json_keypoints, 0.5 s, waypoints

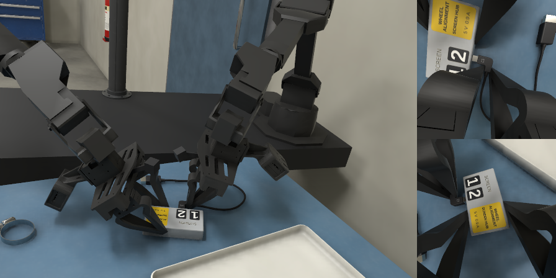R 435 11 17, 19 63 -76, 96 -29 0, 49. L 403 73 17, -10 -23 -97, -95 30 2, 8. Camera 848 -94 363, -84 34 -43, 31 94 14
{"right": {"points": [411.7, -63.6, 107.3, 401.5, 21.5, 16.5, 467.9, 1.4, 16.6]}, "left": {"points": [414.3, 100.0, 133.6, 389.4, 77.0, 17.6, 416.0, 68.5, 16.9]}}

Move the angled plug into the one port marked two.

{"right": {"points": [411.8, -63.6, 107.4, 406.3, 20.0, 16.5, 463.1, 2.9, 16.6]}, "left": {"points": [416.7, 99.4, 134.1, 396.5, 75.3, 17.9, 415.6, 69.3, 17.5]}}
